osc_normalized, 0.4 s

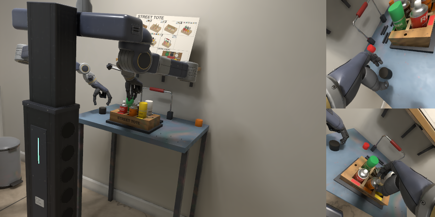R 393 -11 164, 5 0 -100, 99 9 5, 25, tips 15 27 124, 23 67 126, 6 67 125, -10 40 66, -22 39 59. L 470 248 70, 0 0 -100, -77 64 0, 60, tips 15 -9 124, 24 -84 125, 6 -84 125, -10 -40 66, -21 -39 59. Base. Camera -727 -706 460, 88 39 -25, 43 -90 11

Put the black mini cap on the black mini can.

[0.082, -0.073, -0.135, 0.000, 0.000, 0.000, 0.69, -0.002, 0.029, -0.002, 0.000, -0.041, 0.000, 0.000, -0.026, -0.002, 0.000, 0.000, 0.000, 0.000, 0.000, 0.000, 0.000, 0.000, 0.000, 0.000, 0.000, 0.000, -0.25, 0.000, 0.000, 0.000, 0.000, 0.000, 0.000, 0.000, 0.000, 0.000, 0.000, 0.000, 0.000, 0.000, 0.000, 0.000, 0.000, 0.000, 0.000]
